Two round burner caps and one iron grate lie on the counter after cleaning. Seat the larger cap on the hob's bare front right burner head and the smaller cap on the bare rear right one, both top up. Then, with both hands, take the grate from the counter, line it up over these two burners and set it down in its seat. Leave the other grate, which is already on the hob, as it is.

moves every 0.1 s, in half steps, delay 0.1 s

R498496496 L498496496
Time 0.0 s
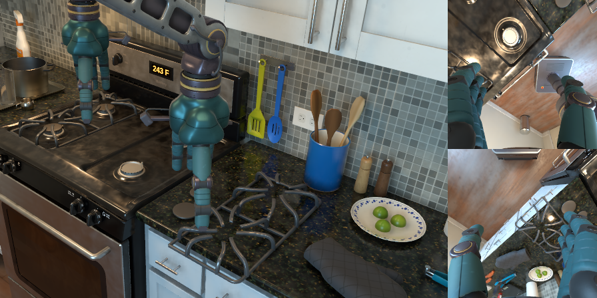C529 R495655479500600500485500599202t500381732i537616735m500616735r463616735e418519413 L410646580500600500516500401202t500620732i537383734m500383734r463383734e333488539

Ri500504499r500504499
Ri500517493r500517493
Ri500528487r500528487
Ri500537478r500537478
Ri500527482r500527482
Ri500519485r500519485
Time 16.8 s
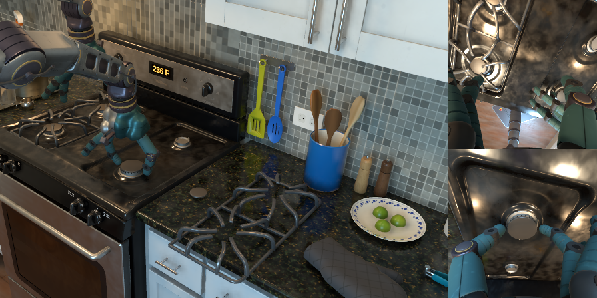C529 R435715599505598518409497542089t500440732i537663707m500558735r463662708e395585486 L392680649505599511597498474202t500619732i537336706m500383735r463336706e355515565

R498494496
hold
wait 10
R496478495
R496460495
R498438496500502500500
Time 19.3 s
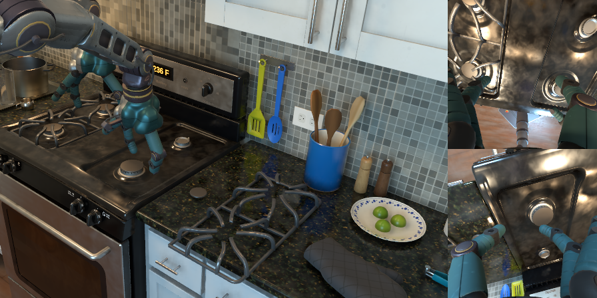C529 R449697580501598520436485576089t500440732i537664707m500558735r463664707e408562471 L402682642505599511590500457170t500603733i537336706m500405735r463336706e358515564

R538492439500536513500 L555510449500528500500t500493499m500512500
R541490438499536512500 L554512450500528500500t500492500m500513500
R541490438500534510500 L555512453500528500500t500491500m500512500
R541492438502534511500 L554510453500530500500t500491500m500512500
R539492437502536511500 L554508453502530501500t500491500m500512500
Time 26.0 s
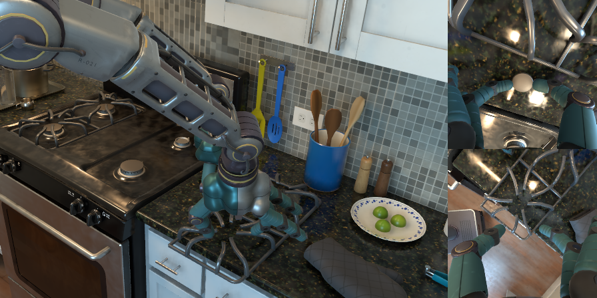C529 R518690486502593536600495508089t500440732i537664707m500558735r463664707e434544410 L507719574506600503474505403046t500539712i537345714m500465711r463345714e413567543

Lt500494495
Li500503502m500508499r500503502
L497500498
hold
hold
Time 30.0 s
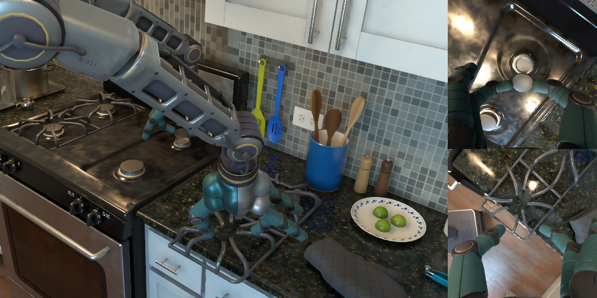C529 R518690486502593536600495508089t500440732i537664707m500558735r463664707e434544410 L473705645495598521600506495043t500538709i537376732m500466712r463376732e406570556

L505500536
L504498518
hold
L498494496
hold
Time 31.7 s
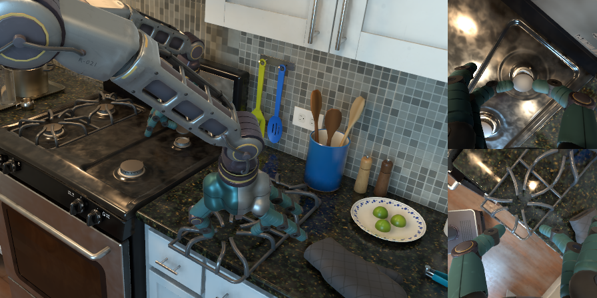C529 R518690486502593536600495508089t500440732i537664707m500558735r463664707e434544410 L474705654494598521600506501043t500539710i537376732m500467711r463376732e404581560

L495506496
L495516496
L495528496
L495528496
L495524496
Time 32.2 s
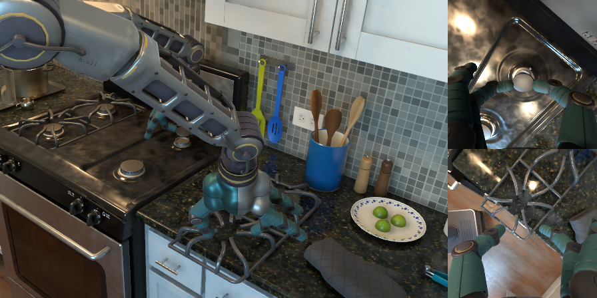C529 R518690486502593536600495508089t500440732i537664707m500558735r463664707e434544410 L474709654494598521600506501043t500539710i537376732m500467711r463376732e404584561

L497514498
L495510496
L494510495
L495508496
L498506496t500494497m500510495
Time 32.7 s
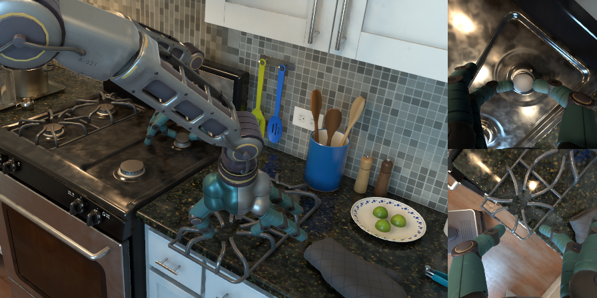C529 R518690486502593536600495508089t500440732i537664707m500558735r463664707e434544410 L473714654494598521600506501043t500539710i537376732m500467711r463376732e404589561

L496506495t500498500m500504499
Lt500500501m500499500
L496504495500500500500t500502504m500499500
Lm500498500
Lt500504507m500498500
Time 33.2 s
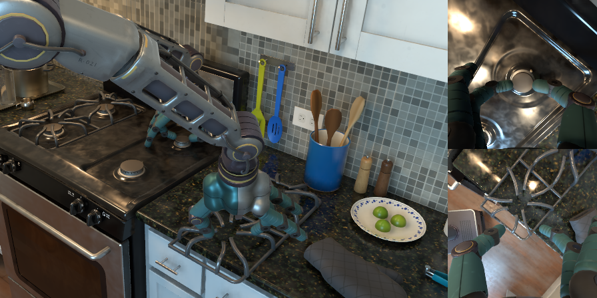C529 R518690486502593536600495508089t500440732i537664707m500558735r463664707e434544410 L473716654494598521600506501046t500539711i537376732m500465711r463376732e404590561

L495496496t500507511i500493497m500494508r500493497
L495494496t500511511i500479489m500494509r500474486
Lt500505505i500478488r500477487
Lt500499498i500478486r500477485
Lt500497494i500481486r500483487
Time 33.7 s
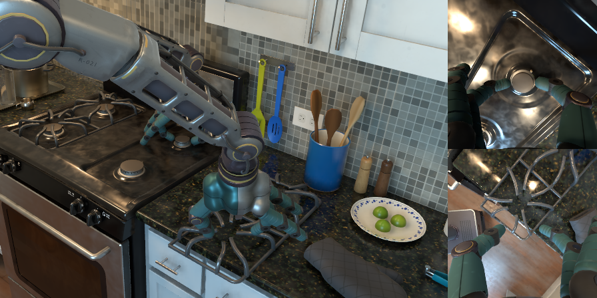C529 R518690486502593536600495508089t500440732i537664707m500558735r463664707e434544410 L473716654494598521600506501061t500548723i537358723m500458719r463355722e404591561

Lt500498494i500484488r500486489
L496488495t500503503i500490492m500496509r500492493
L496472495t500507512i500495496m500491515
L496456495t500506512r500498498
L495444494i500497497
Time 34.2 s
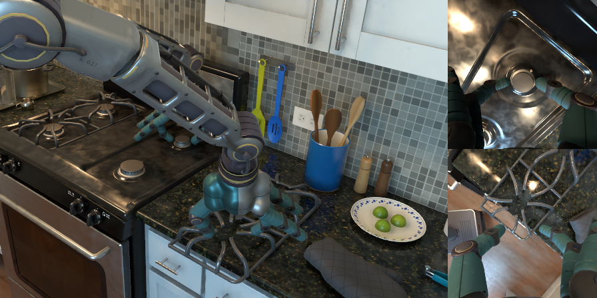C529 R518690486502593536600495508089t500440732i537664707m500558735r463664707e434544410 L473715654494598521600506501068t500549723i537338709m500453729r463337708e404589561

L493444482500502500500t500498503i500499498m500501501
L492450464497506500500t500504501i500499499m500496500
L491456438497510500500t500510501i500496496m500490500
L485460416497514500500t500516500m500485500
L485462399497516500500t500519500m500482500
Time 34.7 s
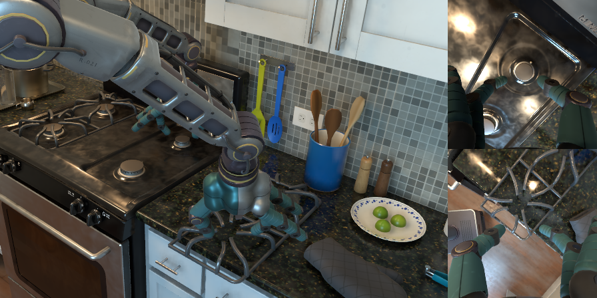C529 R518690486502593536600495508089t500440732i537664707m500558735r463664707e434544410 L472704648496598521600505497082t500556732i537339710m500446735r463336707e405570557

L481464394496518502500t500515500
L484466401496516502500t500509500
L485470412494514501500
L488476429493510502500
L491482448495508504500m500499500
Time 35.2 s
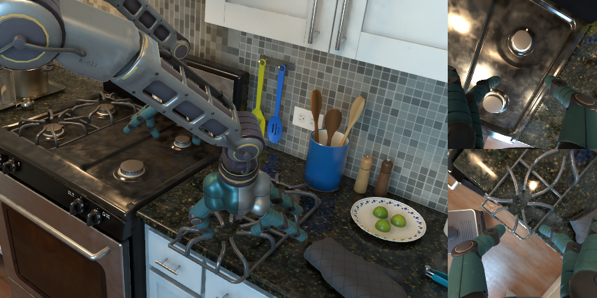C529 R518690486502593536600495508089t500440732i537664707m500558735r463664707e434544410 L469696623501598520598502482118t500575732i537339709m500428735r463336707e403543545

L494488471
L498494486
hold
L497496498
hold
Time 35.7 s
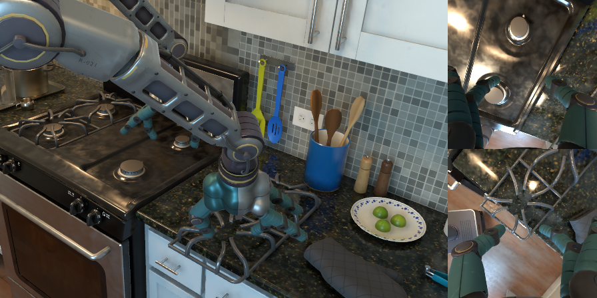C529 R518690486502593536600495508089t500440732i537664707m500558735r463664707e434544410 L469695616501598518598503478119t500575732i537339709m500428735r463336707e402539542

Lt500501500
Lt500507502i500501501m500493501r500506505
Lt500519504i500517513m500479503r500521516
Lt500535502i500530519m500472502r500534522
Lt500534499i500538521m500471500r500537521
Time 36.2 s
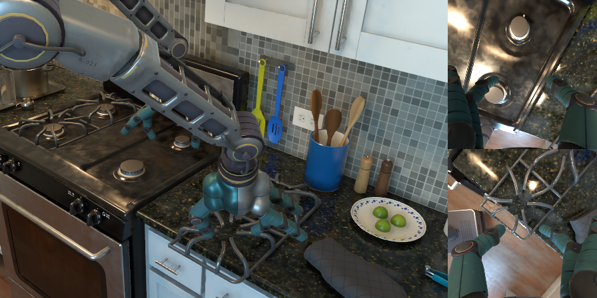C529 R518690486502593536600495508089t500440732i537664707m500558735r463664707e434544410 L468694616500598518598503478135t500582734i537343713m500419736r463343712e402539542

Lt500525497i500527513r500528514
Lt500513497i500515506m500484497
Lt500504499i500506502
Lt500504499
Lt500502499r500501500
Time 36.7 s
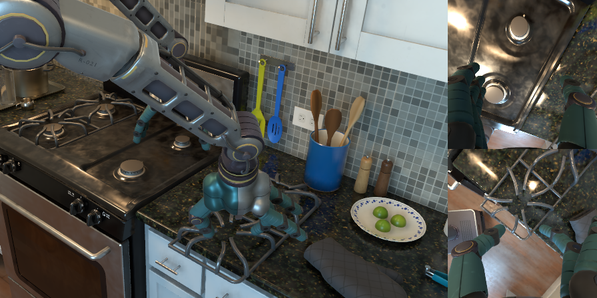C529 R518690486502593536600495508089t500440732i537664707m500558735r463664707e434544410 L468695616501598518598503478202t500617733i537382734m500385735r463382735e402539542

Rt500491503m500508502
Rt500473505m500528504
Rt500457503m500539502
Rt500452498m500548498
Rt500468497m500534496
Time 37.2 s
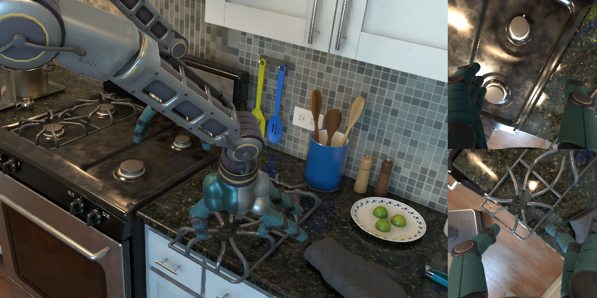C529 R518690486502593536600495508138t500417737i537664707m500583739r463664707e434544410 L468695616500598518598503478202t500619732i537383734m500383734r463384735e402539542

Rt500482496
Rt500491497
Rt500492497
hold
Rt500507499m500496499 L501496496500502500500t500496500i500504500m500504500r500504500
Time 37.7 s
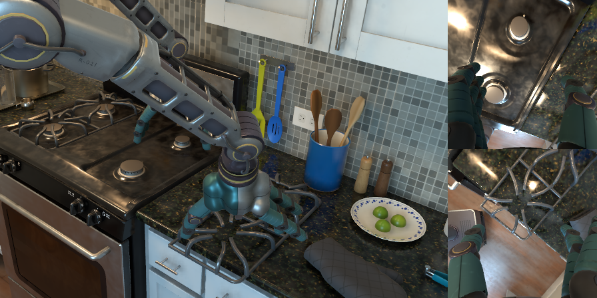C529 R518690486502593536600495508202t500383733i537664707m500616735r463664707e434544410 L468695616500598518598503478202t500619732i537383734m500383734r463384735e402539542

Rt500513500m500491499 L507496488t500490500i500510500m500510500r500509500
R497498498t500512500m500489500 L514494478500502500500t500488500i500512500m500512500r500511500
R498500496t500509500m500488500 L526494465500502500500t500490500i500511500m500511500r500511500
R498502496t500507500m500488500 L536494455500504500500t500493500i500511500m500511500r500511500e519518484
Rt500506500m500489500 L546494442498506499500t500494500i500511500m500511500r500511500
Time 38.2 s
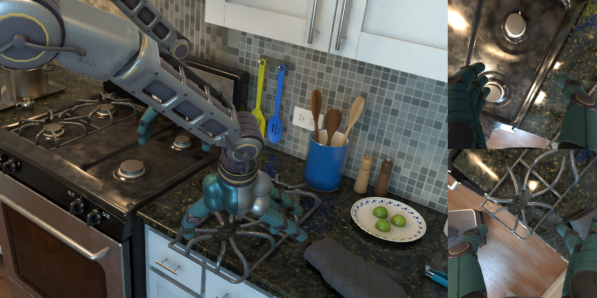C529 R517690486502593536600495508182t500394732i537664707m500604735r463664707e434544410 L472694613501598517597503477182t500607732i537396735m500397735r463396735e403539540

R498500499t500506500m500489500 L550494435498506499500t500494500i500511500m500511500r500510500
R498500499t500506500m500489500 L553492432498506499500t500493500i500511500m500511500r500510500
R497502498t500507500m500488500 L556492432500508500500t500492500i500511500m500511500r500511500
R497504498t500508499m500488500 L554492433500508500500t500492500i500511500m500511500r500511500
R497504498t500508499m500488500 L554494430497508500500t500491499i500511500m500512500r500511500
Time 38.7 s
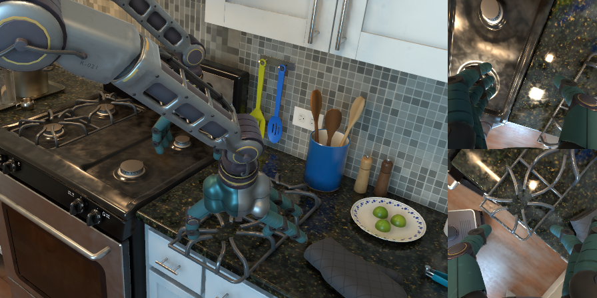C529 R518691486502593536600495508154t500404733i537664707m500586735r463664707e434545410 L485694598502599516596503472155t500597733i537413735m500414735r463413735e408541533

R497504498t500508500m500488500 L554492433498506499500t500491499i500505500m500505500r500509500
R498502499t500509500m500488500 L554494430498506499500t500491499i500505500m500505500r500504500
R498504499t500509500m500488500 L554494430498506499500t500490500r500503500
R498504496t500510500m500488500 L556494432498508499500t500497500i500501500m500501500r500500499
R498506496t500510500m500488500 L554494433498508499500t500495501i500504500m500504500r500505500
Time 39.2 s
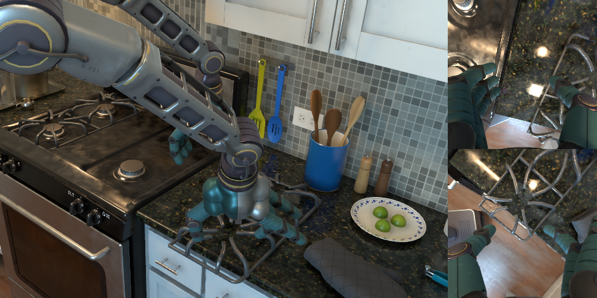C529 R518693486502593536600495508123t500416732i537664707m500567735r463664707e435546410 L499693581502599515594503466131t500584732i537424735m500425735r463424735e414545524

R497504498t500511500m500488500 L554494430498508499500t500498500i500501500m500501500r500501500
R498504499t500510500m500495500 L556492432498508496500
R498504499t500510500m500495500 L556492432500506497500t500490500i500504500m500504500r500504500
R497504498t500511500m500497500 L554494433500506497500t500496500i500500499m500499500r500499500e523546479
R497504498t500512500 L554494430498508499500t500498500i500499500e523550479
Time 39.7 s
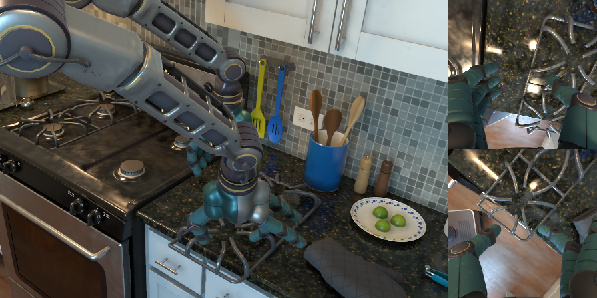C529 R518695486502593536600495507096t500430732i537664707m500554735r463664707e435548410 L514692565503599513592502460124t500579732i537426735m500427735r463427735e419551516

R497502498t500512500 L553494435497508498500i500498500r500498500
R498500499t500500499m500498500 L554494433497508498500
R497502498t500502499i500498502m500494499r500497502 L554496433500506497500
R497502498t500503500i500500499m500499500r500501500 L552498434500506497500
R497502498m500501500 L547500440498506496500
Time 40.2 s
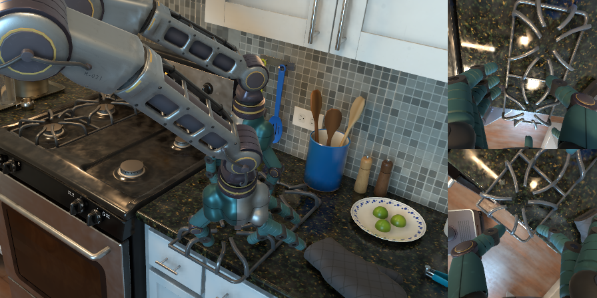C529 R518697486502593536600495507082t500440732i537664707m500550735r463663707e436549410 L529692548504599512589502455122t500577732i537426734m500426735r463426735e425562510

Rt500505500i500501499 L536508452
R498500499t500501500m500499500 L520522473
Rt500502500i500506494m500501500 L507532488500502497500
R497500500t500502500 L498532499
Ri500505496 L497522498
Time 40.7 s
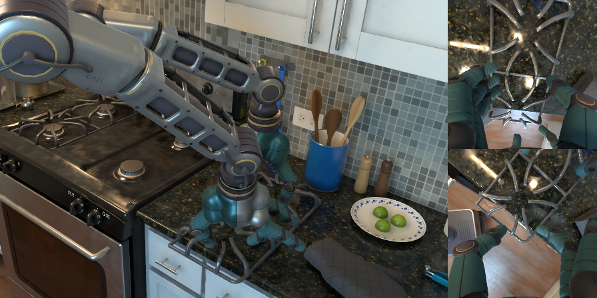C529 R518698486502593536600495507077t500444732i537661710m500549735r463664706e436549410 L537696538505599511588501452123t500577732i537426734m500426735r463426735e428575506

hold
R497496498i500505495 L496498499
Ri500501499
hold
hold
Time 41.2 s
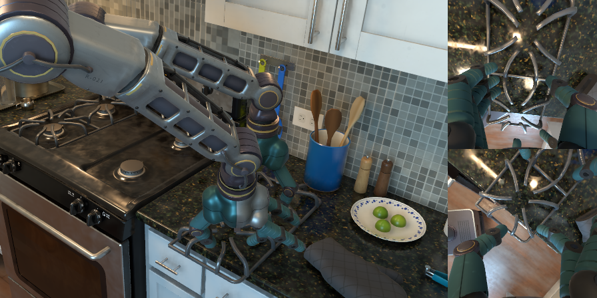C529 R517698486502593536600495508076t500446732i537665706m500550735r463664706e436549410 L537699538506599511588500452123t500577732i537426734m500426735r463426735e428576506

R498496499
hold
L494496501
hold
L494498501
L496496499
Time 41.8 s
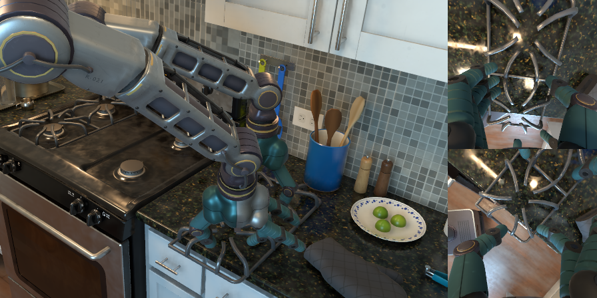C529 R518698486502593536600495508076t500446732i537664706m500550735r463664706e436549410 L537700539506599511588500452123t500577732i537426734m500426735r463426735e428576506

L496496499
hold
R497502498500502500500 L496502499
R494514498 L496510502500502500500
R493524500 L496518505
R493530500 L498522503
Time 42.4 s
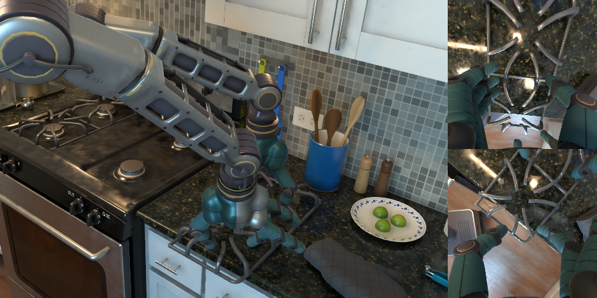C529 R517699486502593536600495507076t500446732i537664706m500551735r463664706e436550411 L537701539505599511587500452123t500577732i537426734m500426735r463426735e428577506

R496528499 L496524499
R497528498 L495524496
R497524498 L497520498
R497522498 L497516498
R498514499 L494512498
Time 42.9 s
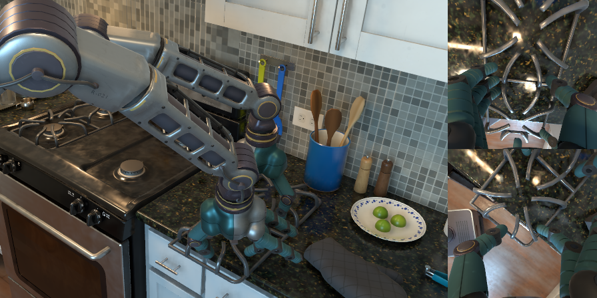C529 R516708486502593536600495507076t500446732i537664706m500551735r463664706e438555411 L537708540505599511587501451123t500577732i537426734m500426735r463426735e429583507

hold
hold
Rm500499500 Li500501500m500501500
Rt500506500m500494500 Lt500495500i500506500m500506500r500506500
Rt500512500m500488500 Lt500489500i500512500m500512500r500511500
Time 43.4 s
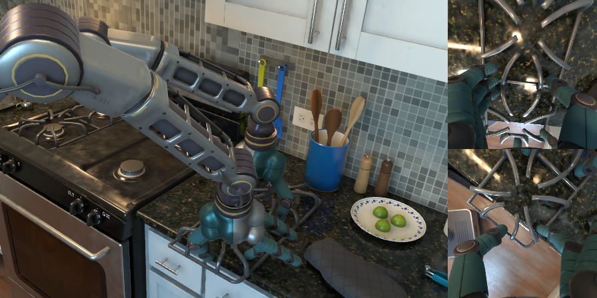C529 R517710486502593536600495507076t500446732i537664706m500550735r463664706e438557412 L537710540506599511587500451123t500577732i537426734m500426735r463426735e429584507

Rt500512500m500488500 Lt500489500i500512500m500512500r500512500
Rt500512500m500488500 L496496499t500489500i500512500m500512500r500512500
Rt500512500m500501500 Lt500489500i500512500m500499500r500512500
Rt500512500 Lt500489500i500512500r500512500
Rt500500499i500499501m500493498r500499501 Lt500502500i500512500r500499500
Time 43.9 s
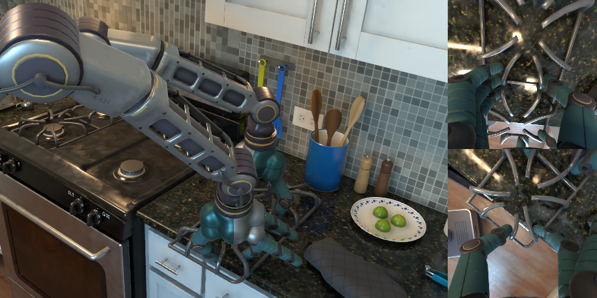C529 R517710486502593536600495507053t500460732i537664706m500541735r463664706e438557412 L537710540505599511587500451101t500564732i537442735m500435735r463441735e429584507

Rt500501499i500494505m500485497r500494505 Li500512500
Rt500503497i500490508m500480495r500490508 Lt500503499i500512500r500500499
Rt500506498i500490508m500483496r500490508 Lt500493499i500500499m500502500r500504499
Rt500507498i500490508m500485496r500490508 Lt500484498i500503498m500507499r500508499
Ri500490507r500490507 Lt500476496i500508497m500511499r500512498
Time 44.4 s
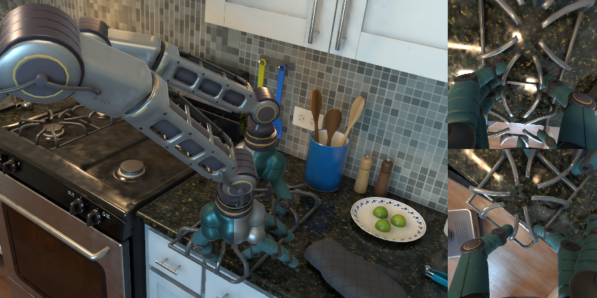C529 R517710486502593536600495507050t500461732i537656714m500539735r463656714e439557412 L537710540506599511587500451103t500565732i537454735m500433735r463441734e429584507

Ri500489507r500489507 Lt500477496i500511497m500512499r500513498
Ri500489507r500489507 Lt500477496i500513497m500513499r500515498
Ri500489507r500489507 Li500513498
Ri500489506r500489506 Lm500513499
Ri500489506r500489506
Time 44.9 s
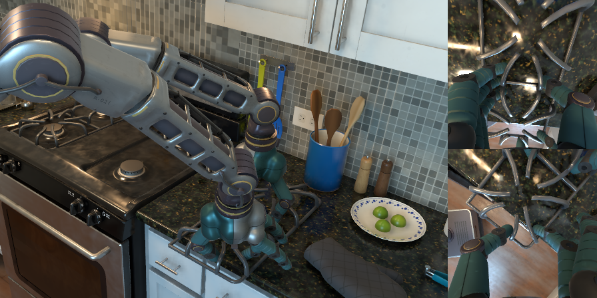C529 R517710486502593536600495507050t500461732i537640725m500539735r463640724e438557412 L537710540506599511587500451097t500561731i537454734m500435734r463443734e429584507

Ri500490505r500490505
Ri500492504r500492504
hold
hold
R495482496 L495478496
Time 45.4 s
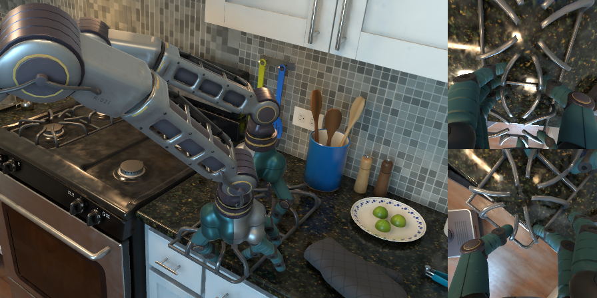C529 R517710486502593536600495507050t500461732i537626732m500539735r463626732e438557412 L537710540506599511587500451097t500561731i537455734m500435734r463443734e429584507

R495468496 L495464496
R495454496 L494446498
R494448498 L493436500t500477496i500510497r500513498
R489452504 L488434506
R482460514500500500500 L482428514
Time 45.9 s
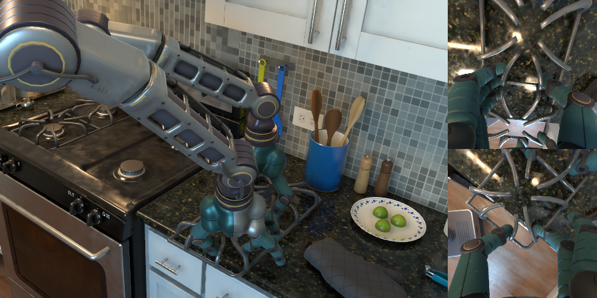C529 R517704486502593536600495506050t500461732i537625732m500539735r463625732e437552411 L537706540506599510587500451097t500561731i537454735m500435734r463443734e428578507

R465472534 L464444535
R448484554 L450460555
R433492570 L433478570
R430494575 L430480578
R429494576 L427478578
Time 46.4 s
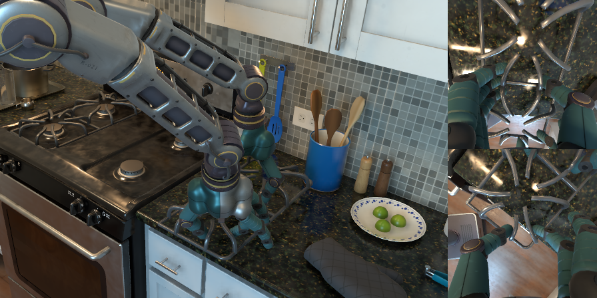C529 R508699496503593537600495506049t500461732i537625732m500538734r463625732e433545416 L528698550507599511587500451097t500561731i537454734m500435734r463443734e424562511

R428492574 L427478575
R426494572 L428478574
R428494574 L428480574
R428494574 L430480575
R428494574 L428482576e475490554
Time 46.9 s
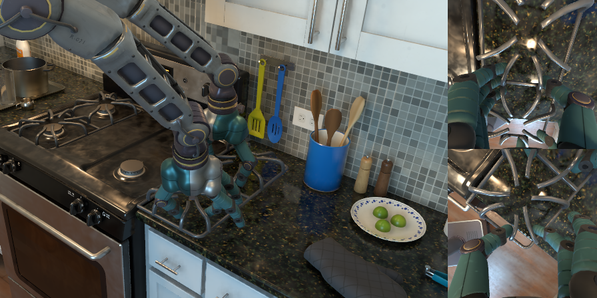C529 R490699516503593536600495506049t500461732i537625732m500538734r463625732e426540430 L510698570507599511587499451097t500561731i537454734m500435734r463443734e417550523

R428494574 L428480576e477496558
R426494572 L427480575
R428494574 L429480576
R426494572 L428480576500498503500
R427496575 L428482576
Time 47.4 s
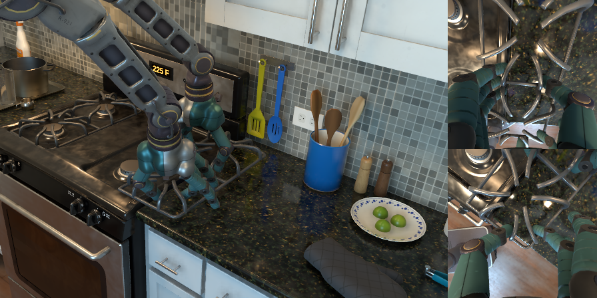C529 R473698536503593536600495506049t500461732i537625732m500538734r463625732e417537444 L493698589507599511587499451097t500561731i537454734m500435734r463443734e408543535

R428496574 L431482576
R429498569500498500500 L432484572
R432500564 L436486567
R438502561 L438488564
R440504558 L442488562
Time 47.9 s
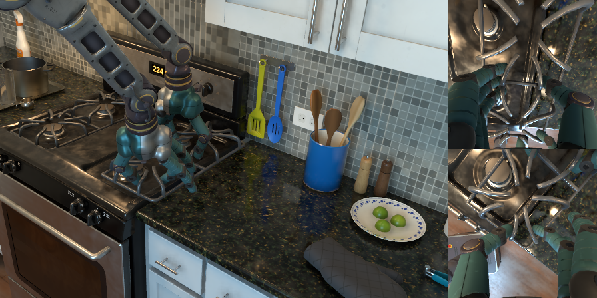C529 R456699555502593536600495507049t500461732i537625732m500538734r463625732e406538459 L476699609506599511587500451097t500561731i537454734m500435734r463443734e400540547

R440504558 L445490561
R441504556 L446492560
R444504553 L448490556e480524547
R451504546t500508498i500499500m500488497r500499500 L454488548e482522541
R462502531 L467486535
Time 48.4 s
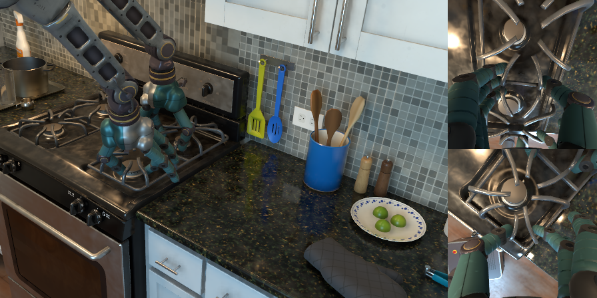C529 R442701571502593535600495507049t500461732i537625732m500538734r463625732e396541470 L462701624506599511587500451097t500561731i537454734m500435734r463443734e393541556

R474500518 L480484520
L492482507
L497480500
R498496493 L501480496
R496496495502500501500
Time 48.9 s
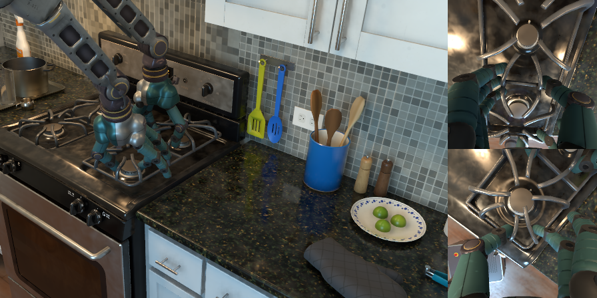C529 R437702577503593536600494507049t500461732i537624732m500538735r463624732e392543475 L456702630506599511587500451097t500561731i537454734m500435734r463443734e389542560

hold
R499500494 L502488497
R502510494500498500500 L504498498500498500500
R504520495 L507506498
R504522495 L506508499
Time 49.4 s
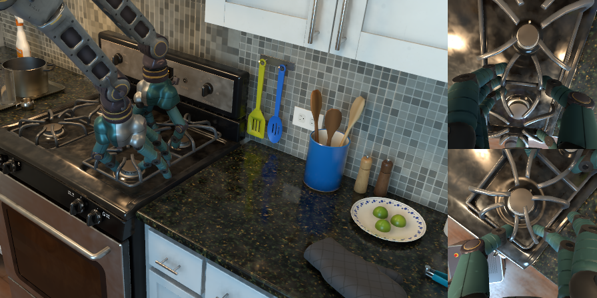C529 R437703577502593536600495507049t500461732i537624732m500538735r463624732e393544475 L456703631506599511588500452097t500561731i537454734m500435734r463443734e390543560

R501518496 L504506498500498500500
R498514493 L500502497
R496516492 L498502496
R498516493 L498502496
R498516493 L498502496
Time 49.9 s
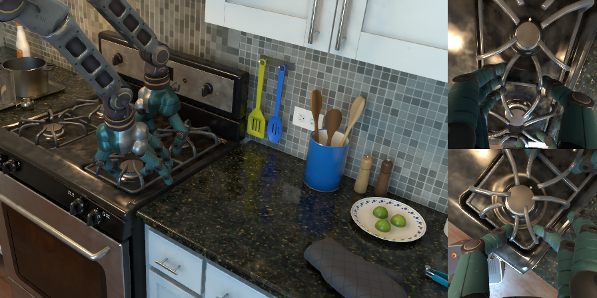C529 R438709577502593536600495508049t500462732i537624732m500538735r463624732e395549476 L457710631506599511588500452097t500561731i537454734m500435734r463443734e392548562

R498514493 L500502497
R498510493 L500498497
R499504494t500507498m500487497
Rt500507498
hold
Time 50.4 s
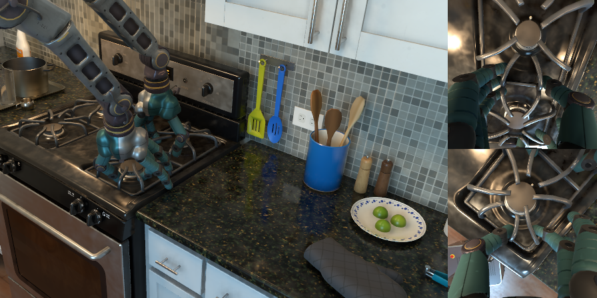C529 R438713577502593536600495508042t500465731i537624732m500535734r463625732e396552477 L457712631506599511588500452097t500560731i537455734m500435734r463443734e393550562

hold
Rm500489498 L498484496500500500500
hold
hold
Rt500508498m500490497
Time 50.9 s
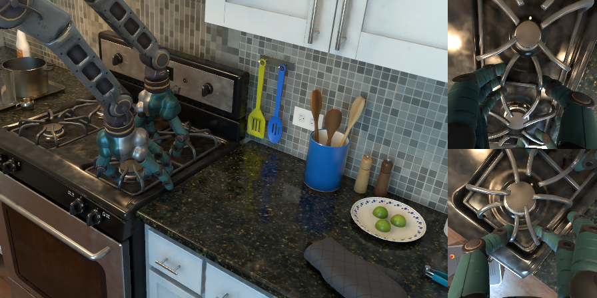C529 R438714577502593536600495508038t500466731i537624732m500532734r463625731e396552477 L457712631506599511588500452096t500560731i537455734m500435734r463443734e393550562

hold
L496482495
hold
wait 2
Rt500505499m500492498 L497494498t500483498i500508499m500509500r500510500
Rt500502500m500497500r500499500 Lt500494500i500503500m500503500r500503500
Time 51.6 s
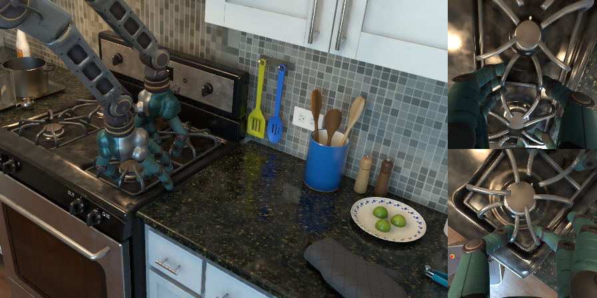C529 R438714577502593536600495508037t500467730i537624732m500532734r463625731e396552476 L457712631506599511588500452096t500560731i537455734m500435734r463443734e392549562

Rt500499500m500501500r500499500 Lt500501500i500499500m500499500r500499500
Rt500499500r500499500 Lt500501500i500499500m500499500
Rt500498499m500501499r500500501 Lt500501500i500498500m500498500r500498500
Rt500498499m500501499 Lt500502500i500498500m500498500r500498500
Rt500493500i500507497m500505499r500506498 Lt500505500i500492500m500494500r500495500
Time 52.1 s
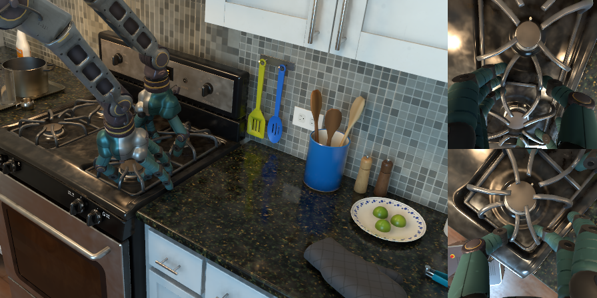C529 R438714577502593536600495508042t500465731i537624732m500535735r463626731e396552476 L457711631506599511588500453101t500563732i537453735m500433734r463440735e392550562

Rt500486501i500523488m500512500r500522488 Lt500512500i500481500m500489500r500488500
Rt500485501i500527485m500517499r500526484 Lt500515500i500475500m500488500r500484499
Rt500489501i500524484m500511500r500525483 Lt500509500i500482500m500493500r500489500
Ri500518486m500504500r500517487 Lt500503500m500499500r500497500
Rt500496501i500512490r500511491 Lm500503500r500502500
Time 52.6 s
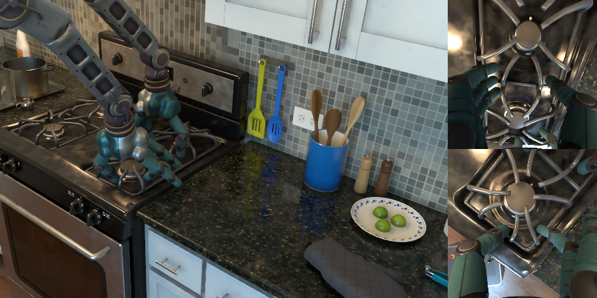C529 R438713577502593536600495508071t500451731i537653716m500551734r463655714e396552476 L457711631506599511588500452126t500576732i537428735m500422735r463425734e393550562

Rt500495501i500508494m500498500r500506495 Lm500504500
Ri500504497 L498502496m500505500
R495494496t500494501r500502498 L498506496
R495492496 L498502496
R495486496t500494501i500503497 L500488497
